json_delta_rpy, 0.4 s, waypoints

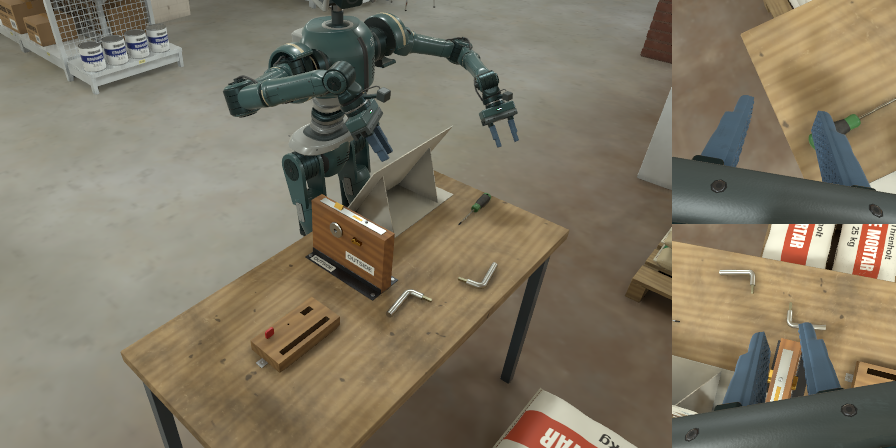R 553 -377 464, 51 24 -83, 43 -90 1, 26. L 549 276 238, 62 -18 -76, -54 -81 -25, 50. Base. Camera 1282 -1297 1131, -56 57 -60, 72 70 0

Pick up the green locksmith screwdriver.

{"right": {"position": {"x": 0.0, "y": -0.3, "z": -0.6}}, "left": {"position": {"x": -7.4, "y": -44.3, "z": -63.7}, "rotation": {"roll": 5.7, "pitch": 10.2, "yaw": -22.9}}, "base": {"forward": -0.1, "left": -0.3, "turn_left": 0.0}}
